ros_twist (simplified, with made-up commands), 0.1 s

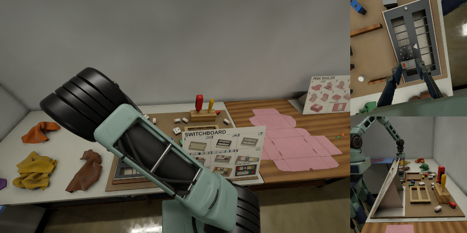R 365 356 97, 0 -9 -100, -100 0 0, 43. Base. Camera 0 129 780, 69 -5 -73, -8 -100 0

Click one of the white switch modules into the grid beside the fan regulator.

twist: {linear: {x: 0.000, y: -0.002, z: -0.023}, angular: {x: 0.00, y: 0.00, z: 0.00}}
gripper: {position: 0.034}
cmd_vel: {linear: {x: 0.000, y: 0.000}, angular: {z: 0.00}}
